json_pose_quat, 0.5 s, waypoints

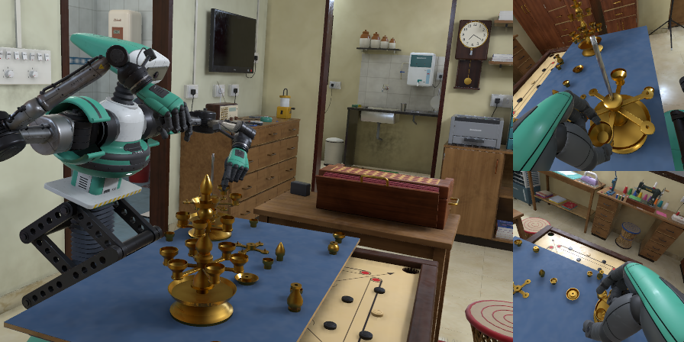R 456 -299 414, 0 36 -93, 100 1 0, 28, tips 15 17 124, 15 77 126, 7 44 74, -10 40 66, -22 39 60. L 376 178 186, -27 -20 -94, -50 87 -4, 20, tips 15 -24 124, 14 -74 125, 7 -45 63, -10 -42 56, -22 -42 51. Base. Camera 1075 -1380 581, -34 92 -20, 93 36 6
{"right": {"position": [0.456, -0.299, 0.414], "rotation": [0.129, -0.692, -0.698, -0.131], "gripper": 0.028, "thumb": [0.015, 0.017, 0.124], "index": [0.015, 0.077, 0.126], "middle": [0.007, 0.044, 0.074], "ring": [-0.010, 0.040, 0.066], "little": [-0.022, 0.039, 0.060]}, "left": {"position": [0.376, 0.178, 0.186], "rotation": [0.157, 0.250, -0.953, 0.062], "gripper": 0.020, "thumb": [0.015, -0.024, 0.124], "index": [0.014, -0.074, 0.125], "middle": [0.007, -0.045, 0.063], "ring": [-0.010, -0.042, 0.056], "little": [-0.022, -0.042, 0.051]}, "base": [0.000, 0.000, 0.000]}

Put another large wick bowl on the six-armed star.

{"right": {"thumb": [0.015, 0.018, 0.124], "middle": [0.007, 0.044, 0.073]}, "left": {"position": [0.374, 0.178, 0.174], "rotation": [0.158, 0.250, -0.953, 0.062], "gripper": 0.005, "thumb": [0.015, -0.037, 0.121], "index": [0.016, -0.060, 0.122], "ring": [-0.010, -0.043, 0.055]}}
